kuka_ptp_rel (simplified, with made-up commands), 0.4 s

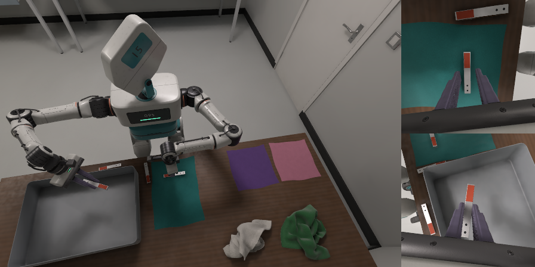R joints 133 78 -112 115 117 -82 -26, 407 -283 970, 19 38 -91, 90 -44 1, 18. L joints 97 27 -88 114 97 -92 3, 369 67 862, 0 0 -100, -99 -11 0, 35. Torso joints 248. Base. Camera 748 82 1888, -49 16 -86, 20 98 6

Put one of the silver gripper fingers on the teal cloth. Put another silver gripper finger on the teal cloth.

R: GRIP(9.4)
L: PTP_REL {A1 1.25, A2 -3.78, A3 0.44, A4 -1.46, A5 1.34, A6 -0.26, A7 15.93}
